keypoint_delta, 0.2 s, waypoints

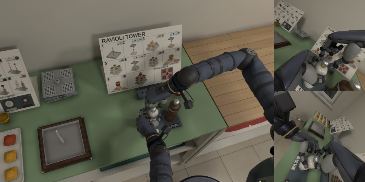R 130 831 426, 0 100 0, -99 0 -14, 11, tips 15 27 124, 16 62 125, 7 43 71, -10 40 64, -21 40 58. L 129 874 423, 40 45 80, 89 0 -45, 31, tips 14 -14 124, 15 -75 125, 7 -45 63, -10 -43 56, -22 -42 51. Base. Camera 1015, 6 85 52, 100 -7 0

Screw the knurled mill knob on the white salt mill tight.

R500500500506500500496500498t492497500i508504500m500500500l500500500 L499500501489501505515501493t502481497i503517496m500501500r500500500l501501501 B500500500
